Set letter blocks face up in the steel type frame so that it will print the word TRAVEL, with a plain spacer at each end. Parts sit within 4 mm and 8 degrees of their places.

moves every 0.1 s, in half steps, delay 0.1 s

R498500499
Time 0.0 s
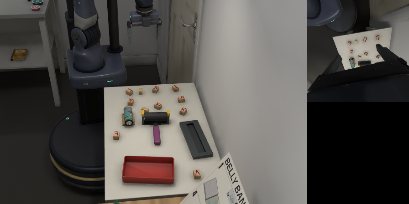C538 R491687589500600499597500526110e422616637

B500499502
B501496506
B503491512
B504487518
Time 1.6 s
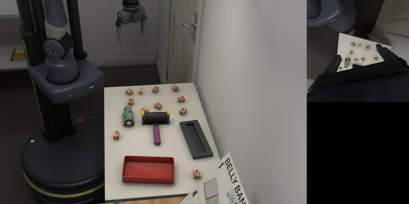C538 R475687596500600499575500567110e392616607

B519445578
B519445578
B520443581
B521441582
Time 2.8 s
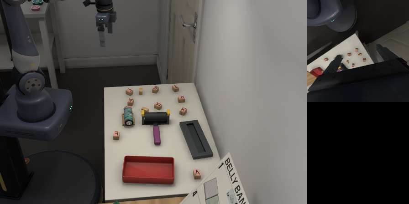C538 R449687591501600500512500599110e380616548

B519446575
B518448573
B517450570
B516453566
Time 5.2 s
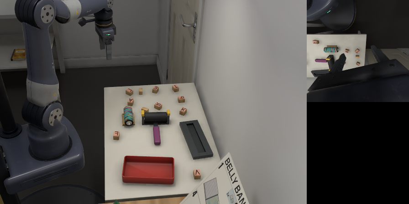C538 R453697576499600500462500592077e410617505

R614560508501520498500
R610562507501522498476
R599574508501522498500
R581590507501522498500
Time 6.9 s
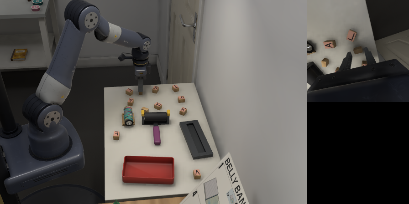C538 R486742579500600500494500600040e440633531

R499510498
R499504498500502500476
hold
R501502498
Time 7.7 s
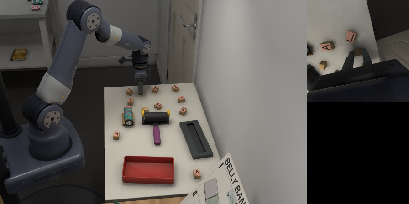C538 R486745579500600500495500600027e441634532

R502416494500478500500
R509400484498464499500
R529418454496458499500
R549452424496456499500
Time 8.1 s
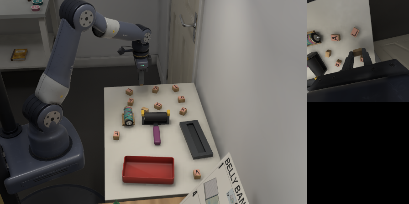C538 R488727577501600499474501597027e436627524

R560478406496456499500
R562492399496456499500
R565498397497456497500
R564500399497456497500
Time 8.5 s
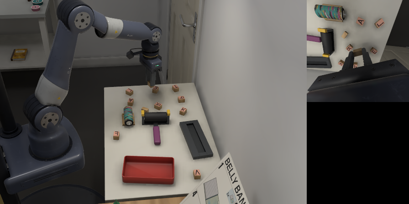C538 R501722556502600497443504582027e439626515

R563500397497454497500
R564500399497454495500
R565500397497456495500
R565500397497456497500
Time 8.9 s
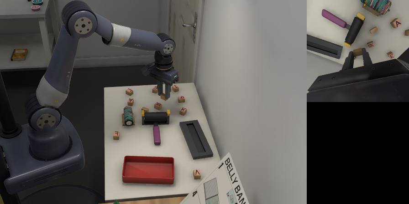C538 R514722537505600496422506562027e442626509

R564500399499456496500
R564500399499456496500
R562498399499456496500
R562500401499456496500
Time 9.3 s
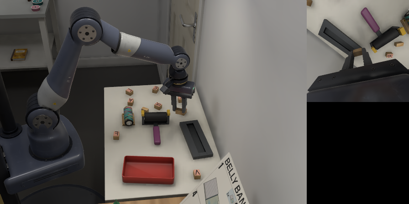C538 R530723512509600498404509528027e451629499

R564502399500454494500
R561512402500454494500
R545544425499456496500
R529576452499460496500
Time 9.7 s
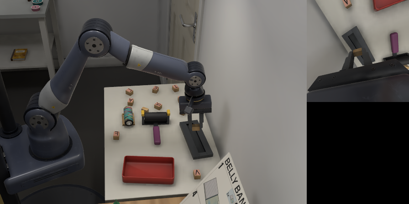C538 R542724493512599501401512498027e458634492

R514574477499474496500
R502552494
R498524501
R498508501500500500500
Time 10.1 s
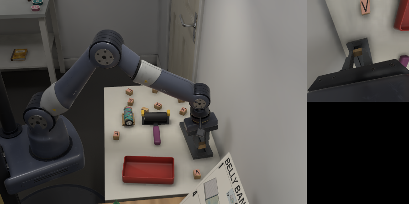C538 R547739486514599503403514479027e465640489

hold
hold
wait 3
R498496501
hold
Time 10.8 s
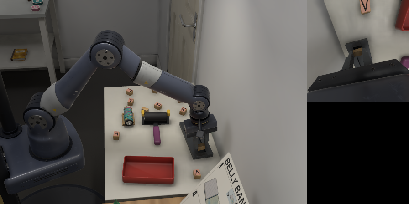C538 R547739486514599503403514479027e465640489

R498498499
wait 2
R500500500
R502504499
R502506499
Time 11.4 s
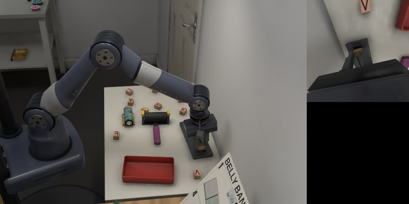C538 R547739486514599503403514479027e466640489

R501508498
R501508498
R498506499
R496502499
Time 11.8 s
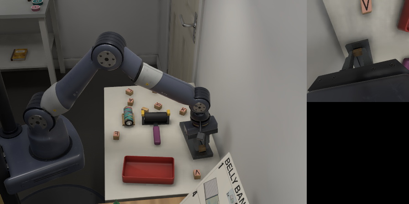C538 R547741486514599503403514479027e466641489

R496502499498498506500
R498502499495498517500
R501504498495500519500
R501508498498502516500
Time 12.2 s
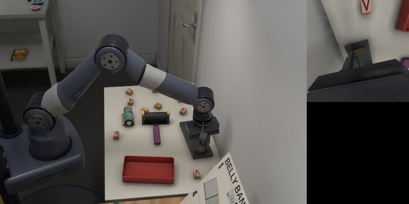C538 R547742486506600501403506478027e469643489

R501508496500500508500
R499510496499500502512
R499506498500500500500
hold
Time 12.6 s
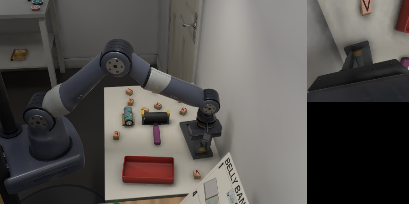C538 R547744485500600500402500478031e472647489

hold
hold
hold
R498476499500502500500
R496452507500506500500
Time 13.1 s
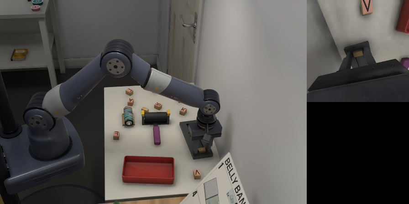C538 R547744485500600500402500478039e473648489

R492442539500520500500
R484448574500536500500
R480466600498542499500
R476488612500542500500
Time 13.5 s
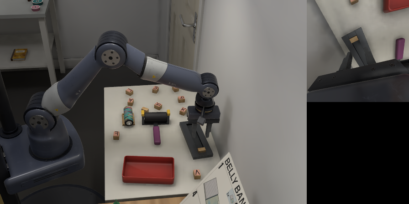C538 R545733496500600500400500497039e468643493

R475498616500542500500
R473498617500542500500
R473498615500542500500
R475500616502542501500
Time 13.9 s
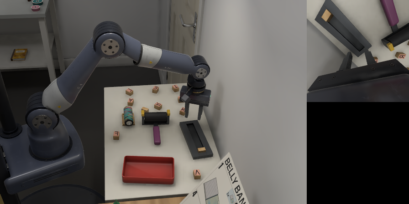C538 R540732522501600499404501529039e465640504

R475500616502542501500
R476498614500542500500
R475498616500542500500
R475498616502542501500
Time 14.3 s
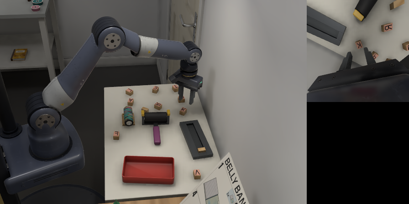C538 R535732548501600499419501558039e463642516

R473500615502544501500
R476500614500542500500
R476510612500542500500
R478520600500538500500
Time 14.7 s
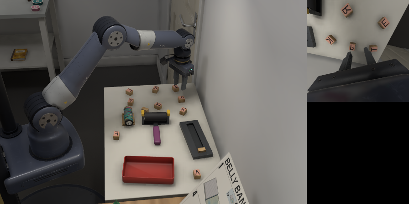C538 R529732574500600499441501581039e462647529

R485530562502526501500
R493534527502512501500
R497522503
hold
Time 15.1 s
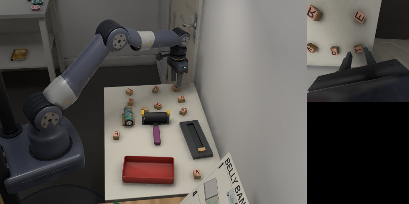C538 R527739586500600499456500590039e463654537

hold
R501498498
R501500498
R500510500
R500520500500502500500
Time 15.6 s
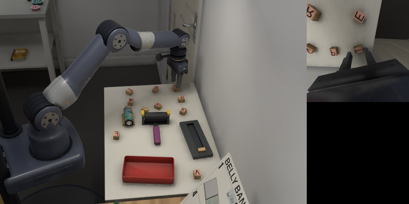C538 R527740586500600500455500590039e463655538

R500522500
R501518498
R499510498
R499504498501500498477
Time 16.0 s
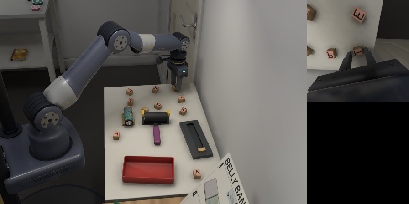C538 R527744586500600500456500590039e464657538

R500500500
R500500500
hold
hold
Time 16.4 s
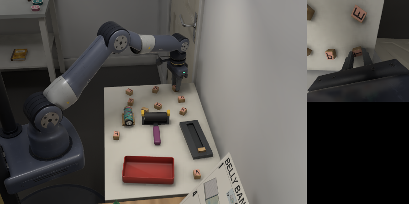C538 R527745586500600500456500590027e464657539

hold
hold
R499476498500496500500
R500450492500492500500
R506432460498476499500
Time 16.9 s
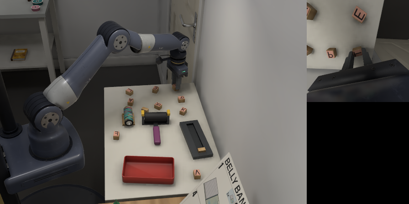C538 R527742586500600500454500589027e464656538

R514436423496460499500
R520458394497454497500
R524486380497452497500
R524498372497452497500
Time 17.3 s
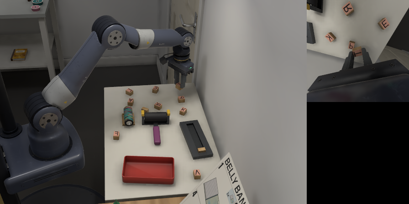C538 R531731568502600498430503572027e461647530

R523498374497452495500
R523498374497452495500
R522498371497452495500
R522498371497452495500
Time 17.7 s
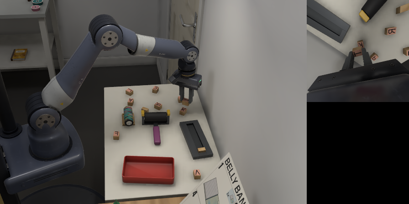C538 R536731540506600498409507542027e461640516

R523498374497452495500
R523498374500452494500
R524500372500452494500
R523506376500454494500
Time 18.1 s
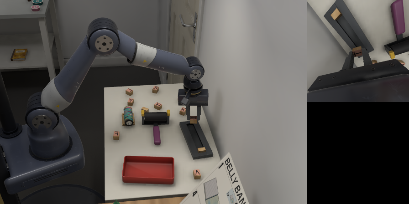C538 R542731512511599500401511506027e460637503

R520516387499456496500
R514526425499470496500
R505534464499486498500
R501524490
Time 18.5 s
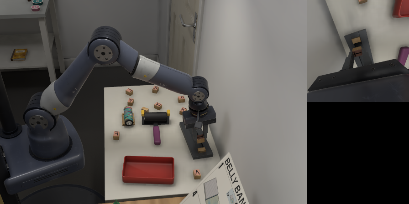C538 R546736492513599503403514480027e463638492

R499506498500498500500
hold
hold
R499500502
R500504500
